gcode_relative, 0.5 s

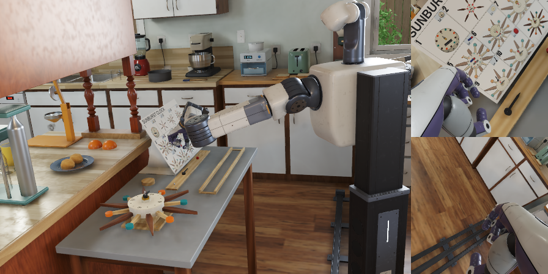R 500 -270 1017, 0 0 -100, 100 0 0, 27, tips 16 18 107, 16 76 107, 6 44 74, -10 41 66, -22 39 60. L 570 531 933, 2 1 -100, -86 -52 -2, 9, tips 17 -30 106, 18 -64 108, 7 -43 74, -10 -40 66, -22 -39 60. Base. Camera -1326 917 1593, 92 -24 -30, -28 -96 -8

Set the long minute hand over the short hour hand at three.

T1 G91 G1 X0.0 Y0.0 Z0.0 A0.0 B0.0 C0.0 S26.5
T2 G91 G1 X5.1 Y-3.4 Z-85.1 A0.1 B0.1 C-0.1 S9.1
